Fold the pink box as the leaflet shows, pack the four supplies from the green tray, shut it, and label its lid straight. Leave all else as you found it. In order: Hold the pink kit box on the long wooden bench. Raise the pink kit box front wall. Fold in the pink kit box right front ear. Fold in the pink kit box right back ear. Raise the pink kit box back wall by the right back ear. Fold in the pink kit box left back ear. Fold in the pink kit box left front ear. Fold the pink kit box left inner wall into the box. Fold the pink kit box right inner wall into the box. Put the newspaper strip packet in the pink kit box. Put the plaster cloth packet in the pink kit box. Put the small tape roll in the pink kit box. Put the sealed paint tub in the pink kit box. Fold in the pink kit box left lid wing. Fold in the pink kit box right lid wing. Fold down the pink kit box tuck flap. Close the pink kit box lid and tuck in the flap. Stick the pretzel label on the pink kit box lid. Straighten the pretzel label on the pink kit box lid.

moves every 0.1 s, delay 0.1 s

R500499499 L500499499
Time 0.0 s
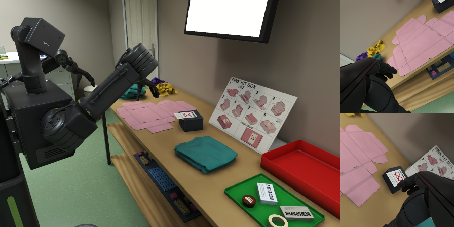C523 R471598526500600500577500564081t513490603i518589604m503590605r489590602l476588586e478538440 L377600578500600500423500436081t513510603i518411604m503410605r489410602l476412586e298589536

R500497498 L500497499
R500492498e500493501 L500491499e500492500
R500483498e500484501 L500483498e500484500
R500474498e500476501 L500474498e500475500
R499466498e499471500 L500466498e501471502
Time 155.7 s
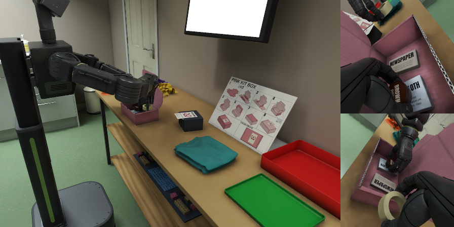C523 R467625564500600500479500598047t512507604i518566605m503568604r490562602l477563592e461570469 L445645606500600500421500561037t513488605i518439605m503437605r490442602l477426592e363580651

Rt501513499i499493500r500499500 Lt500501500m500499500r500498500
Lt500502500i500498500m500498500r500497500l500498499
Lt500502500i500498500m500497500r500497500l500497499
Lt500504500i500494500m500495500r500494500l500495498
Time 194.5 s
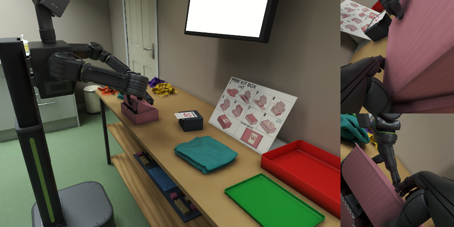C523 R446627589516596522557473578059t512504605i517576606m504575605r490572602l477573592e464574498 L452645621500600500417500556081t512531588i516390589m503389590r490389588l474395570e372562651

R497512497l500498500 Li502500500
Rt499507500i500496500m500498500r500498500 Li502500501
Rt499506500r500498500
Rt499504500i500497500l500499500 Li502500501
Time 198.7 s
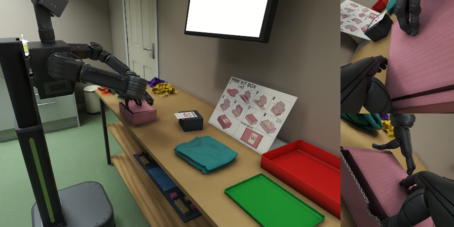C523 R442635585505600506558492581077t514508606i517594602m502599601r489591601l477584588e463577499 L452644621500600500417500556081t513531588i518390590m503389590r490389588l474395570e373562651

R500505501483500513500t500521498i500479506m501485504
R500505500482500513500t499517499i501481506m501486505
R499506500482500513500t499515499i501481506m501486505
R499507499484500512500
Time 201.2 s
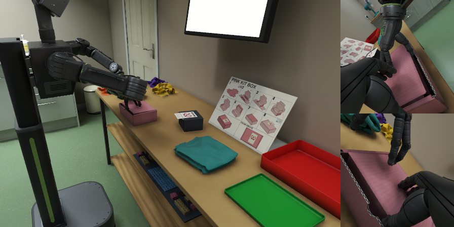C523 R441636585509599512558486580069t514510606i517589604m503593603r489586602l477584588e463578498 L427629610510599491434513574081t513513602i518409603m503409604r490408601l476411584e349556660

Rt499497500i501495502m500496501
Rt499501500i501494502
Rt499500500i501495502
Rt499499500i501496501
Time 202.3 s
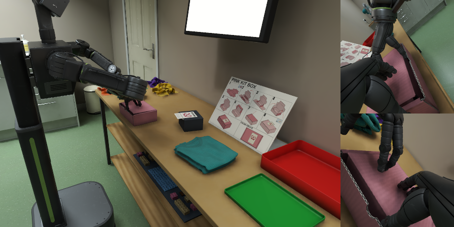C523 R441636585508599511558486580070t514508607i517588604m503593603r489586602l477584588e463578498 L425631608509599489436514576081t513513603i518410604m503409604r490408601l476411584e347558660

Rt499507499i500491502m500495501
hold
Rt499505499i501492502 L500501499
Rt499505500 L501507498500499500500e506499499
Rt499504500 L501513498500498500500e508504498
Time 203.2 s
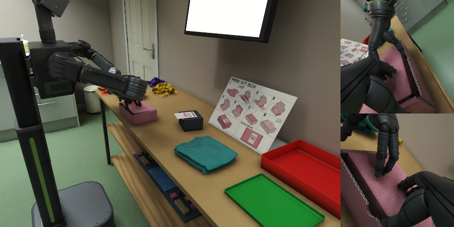C523 R441636585508599511558486580070t514509606i517589604m503593603r489586602l477584588e463578498 L425635608509599489435514574081t513513603i518410604m503409604r490408601l476411584e350559660

L501515499
L501516499
L501515499m499501502
L501514499m498501503
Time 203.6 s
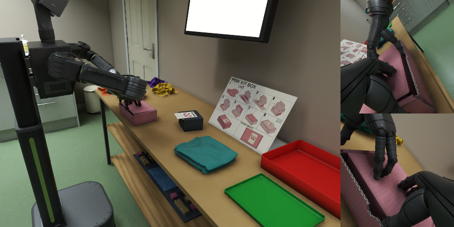C523 R441636585508599511558486580069t513509606i517588604m503593603r489586602l477584588e463578498 L425637608512599488435517574081t513513603i518409603m505408602r490408601l476411584e349562660

Rt500504500i501493502 Lm498502504
Rt500505500i501492502
Rm501496502 Lm498503505
hold
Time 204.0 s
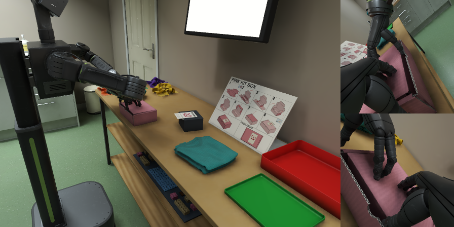C523 R441636585509599511558486580069t513509606i517588604m503592603r489586602l477584588e463578498 L425637608514598486435519574081t513512603i518409603m505408602r490408601l476411584e348564660

Rt500507500i501491503m501495502 Lm497503505
R501503499496499504500t500501500i501494502m500496501 Li499501501
R501502500493499506500t500497500i501496502m500497501
R502500500491500507500t500495500i501497501m500497501 Lm497503504
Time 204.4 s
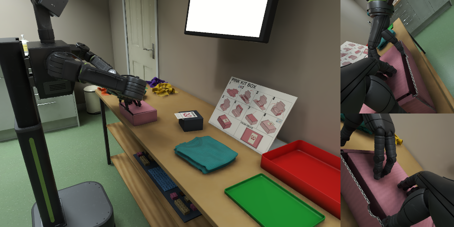C523 R441636585509599511558486580068t513510607i517588605m503593603r489586602l477584588e463578498 L425637607514598486435520574081t513512603i518409603m504408604r490408601l476411584e348564660

R502499500489500508500 Lm498507504
R501497501488500509500t500501499i500493502m500495502 Lm499510504
R500497501487500510500t501510499i500488503m500492503 Lm499512504
R500496501486500511500t502516498i500484504m500490503 Li501502501m500514504
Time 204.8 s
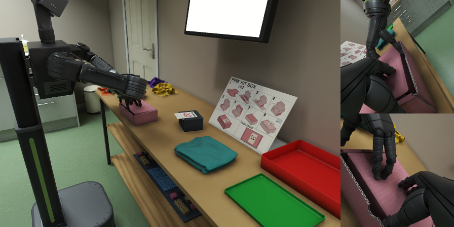C523 R442636585506600507559491581069t512511607i517590604m503595602r489588602l477584588e463577499 L426637607514598486435520574081t513512603i517408603m502401604r490408601l476411584e348564660

R500496501485500512500 Li501503501m500516504
R500495502485500513500t502513499e504480516 Lm501517504
R500495502484500513500t502507499i501485504m501490504e503481518 Li502505501m502519503
R500495502483500513500t502500500i501488504m501491504 Li503506502m503521504
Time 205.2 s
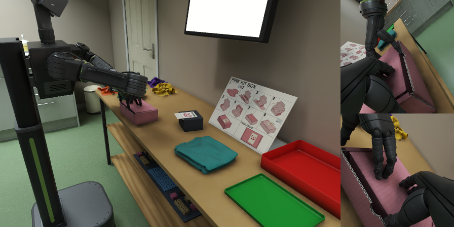C523 R442634585502600501559498581068t511514606i516593603m502597601r489590601l477584588e464574500 L426636607515598486435521573081t513512603i516406602m500401603r490408601l476411584e347564660

R500495502483500513500t502493500i502489504m501491504 Li503507503m503523504
Rt502488500i502490504m501490505 Li504508503m503524504
Rt502484499i502490504m502490505 Li504509504m504526504
Rt502481499m502489506 Li504510504m504527504
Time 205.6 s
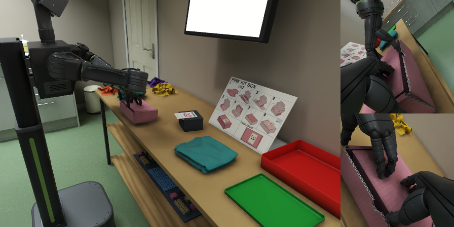C523 R441633584494600495560508580068t511520606i515598600m502603598r488595599l477584588e464571502 L426635608516597485435522573081t513512603i515405601m500401602r490408601l476411584e346564660

R506500504489497506500t501479499i502489505 Li504510504m504527504
Rt501477499i502489505 Li504511504m504528504
Rm502488507 Li504511504m503529504
Rt501475499 Li504512504m503530504
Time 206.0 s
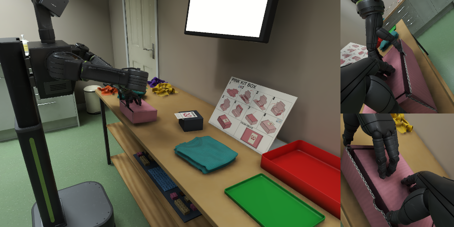C523 R440633584493600494561509579068t511522606i515600599m502605597r488597598l477584588e464571503 L426635608517597484435523573081t513512603i517407602m502403603r490408601l476411584e346564660

Lm501530503
Ri503490505 Lm501531503
Li502512504m501531503
R510501506492496503500 Lm501531503
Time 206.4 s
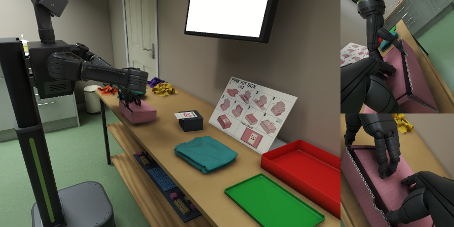C523 R439633583492599494561510579068t512522606i515599599m502606597r488597598l477584588e464571503 L426635607516597484435523573081t513512603i519408603m504405603r490408601l476411584e346564660

R510503506494496501500t501475498 L498519499m501531503
R510505505497497499500
R511505505499497497500 L498517500
R510505505500497497500 L498516501i500509503m500530502
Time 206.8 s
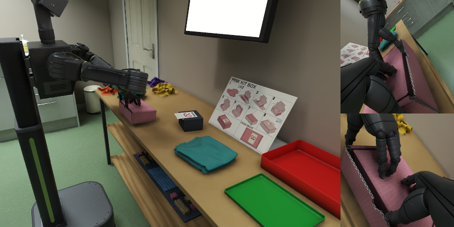C523 R439634583495600496561506579069t513520606i516598600m503604598r489596599l477584588e464572502 L426635607516598484435522573081t513512603i519411604m505407604r490408601l476411584e347564660

R510505505501497497500m500490505 L498514502m499529502
R508505504501498498500 L498512503i499507502
R507504502502498498500t498487499i500496502 L498510503i498506501
R503503500502499500500t498492500i500498501m499497502 L497507504i498504501m498528501
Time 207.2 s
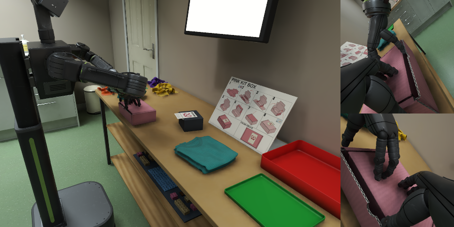C523 R441635585505600505559493580071t515508606i517589604m504594602r490586602l477584588e463576500 L426636606514598486435520574081t513512603i520413605m505409605r490408601l476411584e348564660

R501502498502500499500t497492499m499498501 L496503504i498502500
R500500498502500499500e500500497 L496499503i499500499m499525500
R500500498503500498500t497497499i500498500m500498500e500500497 L496495503i499497499m500522500
R499500498503500498500t497495499m500499500 L492492500504498504500i500494498m500517500
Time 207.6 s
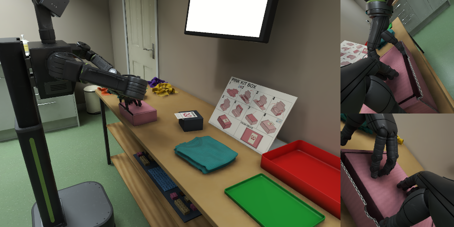C523 R441636585508599511558487580071t516506606i518587605m503592604r489586602l477584588e463578498 L426636607512598487435517574081t513512603i518418606m503417606r490408601l476411584e348562660

R499500498t497494500i500501500 L487488496505495505500i500492497m500510500
R499500498502500499500m500501500 L479488489506492506500i500492497m500501500e500472501
Rt498493499i500504499 L473489483506490507500m500487500e496480501
Rt498495499i500502499e500501498 L468493478506489507500m500480499e489497502
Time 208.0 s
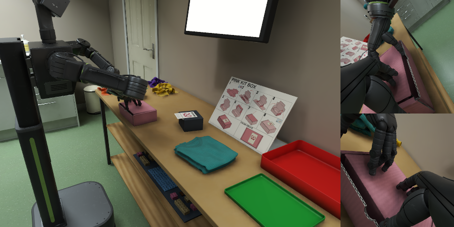C523 R441636585510599513558483580071t514505606i518585605m503591604r489586602l477584588e463578498 L422633607508599492432512572077t513512603i517415605m503431606r490408601l476411585e348556660

Rt498485497i500499500m500495502r500501500l500502499e500500498 L467497476506489507500m500482498e486510502
R500501499t498483496i500499500 L473499480505491505500m500489498e488513502
Rt499482495m500495501 L483500488
Rt499484495m500498500 L492500494502497501500
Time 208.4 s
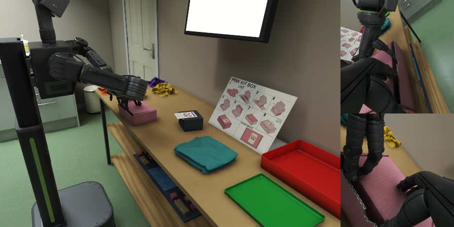C523 R441636585510598514558483580074t512500606i518586605m503588605r489587602l477585587e463578497 L413631600501600498424502565081t513512603i517413605m503411605r490408601l476411585e344556661

Rt500486495
hold
Rt503492497
Rt502495499
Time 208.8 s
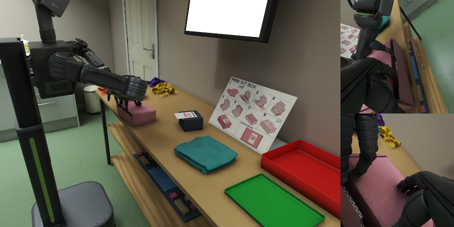C523 R442636585510598514557482580081t510491602i518586605m503586605r489587602l477586587e463578497 L411632599500600500422500563081t513512603i517413605m503409604r490408601l476411585e344557661

R499499499500500500500t501497499
Rt505497500
R500500500t502498500 L500499500
Rt506498500
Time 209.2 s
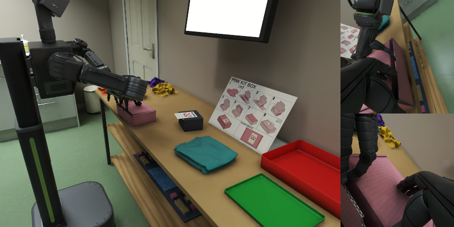C523 R441635585511598514557482580081t510492603i518586605m503586605r489587602l477586587e463578497 L411631599500600500422500563081t513512603i517413605m503409604r490408601l476411585e344557661

Rt504497499
Rt504497499
hold
Rt502498499
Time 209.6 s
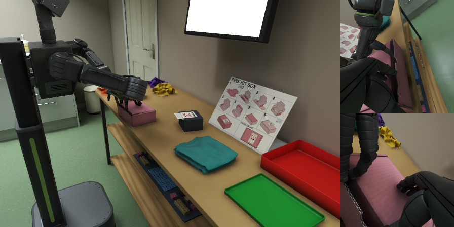C523 R442636585511598514557482580080t514494603i518586605m503586605r489587602l477586587e463578497 L411631599500600500422500563081t513512603i517413605m503409604r490408601l476411585e344557661

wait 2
Rt500500499 L500502495500503499500
Rt502501500 L500505489498507498500
Rt499502500 L501508484497511497500
Rt502501501 L502510483497512497500
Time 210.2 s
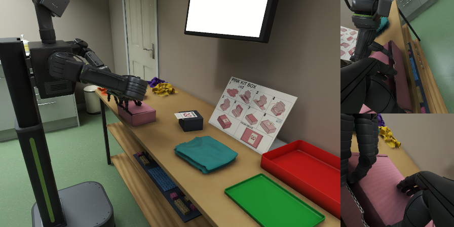C523 R441636585511598514557482580078t513496603i518586605m503587605r489587602l477586587e463578497 L411632598501600499425502566081t513512603i517413605m503409604r490408601l476411585e344557661

R500500499500500501500t500500501 L502511486498510497500
Rt504499500 L500512491
L499512495
L499512498
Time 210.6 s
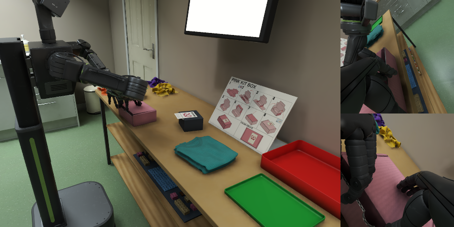C523 R442636585510598514557482580076t513498604i518586605m504587605r489587602l477586587e463578497 L412636594503600497432505573081t513512603i517413605m503409604r490408601l476411585e349559660

Rt501499500 L499512500500501500500
L498513500
L499513500
L499512499r500503502
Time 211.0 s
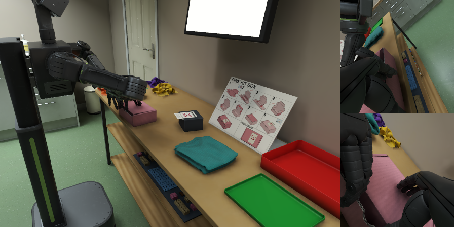C523 R441636585511598515557482580076t512498604i518586605m503587605r489587602l477586587e463578497 L411638594506600495432508573081t513512603i517413605m503409604r489406600l476411585e348560660

Rt506498499 L500511499
Rt505498499 Lr500505503
Lr500508504
Rt504499500 Lr500511505
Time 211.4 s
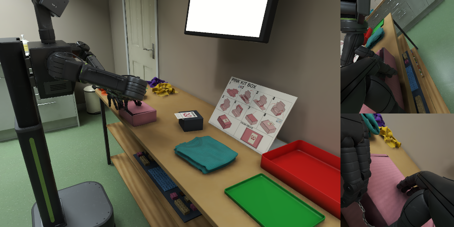C523 R441636585510598515557482580076t512498603i518586605m504587605r489587602l477586587e463578497 L411638594508600494433510573081t513512603i517413605m503409604r490402599l476411585e347562660

Lr500512505
Lr500513505
Lr500515505
Lr500516505
R500499499m499498500 Lr500517505
R500496499 Lr500518506
R500493499 Lr500518506
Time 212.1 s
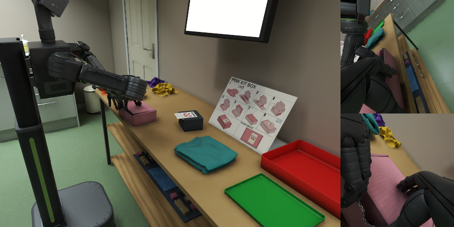C523 R441636585510598515557482580076t513499604i518586605m503587605r489587602l477586587e463578497 L412638594509599494433510573081t513512603i517412605m503409604r489403599l476411585e347562660

R500490500t503498500m500499501 Lr500519506
R500488500m500501500 Lr500520506
R499488499 Lr500521505
R499488499 Lr501521505
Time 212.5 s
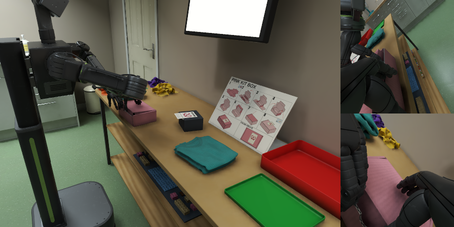C523 R441633585510598515557482580077t515496604i518586605m503586605r489587602l477586587e463577497 L412638594509599494433510573081t513512603i517412605m503409604r488404600l476411584e347562660

R499487499t499498501 Lr502522505l500501501
R499488499t497497501 Lr503523505
R500491499t497497500 Lr503524505l499500500
R500495499 Lr503525505
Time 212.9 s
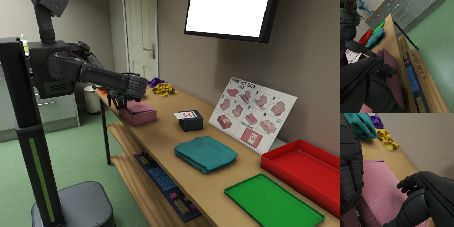C523 R441629585510598514558482580080t514494604i518586605m503586605r489587602l477586587e464575497 L412638594509599494433510573081t513512603i517412605m503409604r488404600l477411585e347562660

Lr503525505l499498499
Lr503526505l499499500
Lr504527505
Ll498498499
Lr504528505
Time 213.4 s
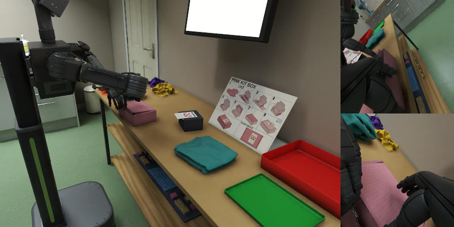C523 R441628585510598514558482580081t513493604i518586605m503586605r489587602l477586587e464575497 L412638594509599494433510574081t513512603i517412604m503409604r488405600l477412585e347562660

R500500500 Lr504529505
R500500501
Lr504530504
Lr504530504
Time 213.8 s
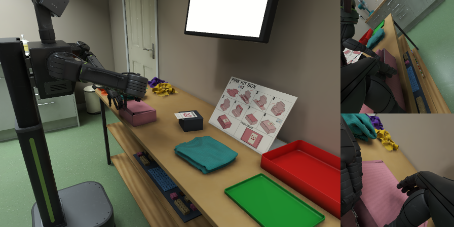C523 R441628585510598514558482580081t513493604i518586605m503586605r489587602l477586587e464575497 L412638594509599494433510573081t513512603i517411604m503409604r489405600l477410584e347562660

Lr504531504
Lr503531504l497500500
R500500500 Lr503531504
Lr502532504
R500501499499501500500
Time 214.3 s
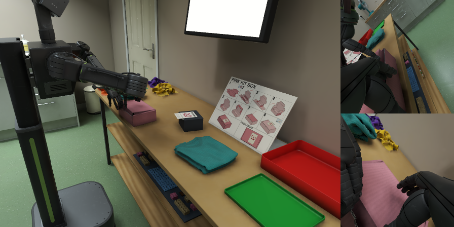C523 R441628585510598514558482580081t513493604i518586605m503586605r489587602l477586587e464575497 L412638594509599494433510574081t513512603i517411604m503409604r490406600l477410584e347562660

R499505495496501503500 L497510501
R497510491491502506500 L497509501
R495513490488502509500e502494504 L497508502
R493513491487502510500 L497507502
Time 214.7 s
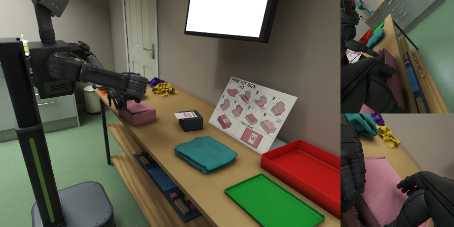C523 R441630583507599509559488580081t513493604i518586605m503586605r489587602l477586587e464575497 L412638593509599494433510574081t513512603i517411604m503409604r491407601l475410584e348562660

R493513493489501508500 L498506502r500531503l499501501
R494513495492501506500 L498506503l500501501
R495514497494500504500m501497501 Ll502501500
R496514498 L498507502
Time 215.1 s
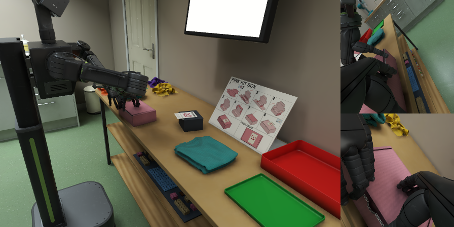C523 R439634581499600498561502579081t513493604i518586605m503589604r489587602l477586587e464574499 L412637594508600495433509574081t513512603i517411604m503409604r490410602l475410585e348561660

R497511499498500502500m501495501 Lr501528502l501500500
Rm501494502 Lr501527502
Rm501492503
Lr501525503
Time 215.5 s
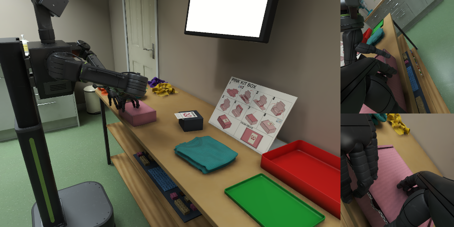C523 R438635580499600498561502579081t513493604i518587605m502591603r489587602l477586587e464575499 L412637593507600495433509574081t513512603i517411604m503409604r490411602l476410585e349560660

Rm502490504
Rm502490504 Lr501524503
Rm502489504 L498508503
R500508500m503488504 L500507505r502524503
R501506501m503488504 L503506507r502523503
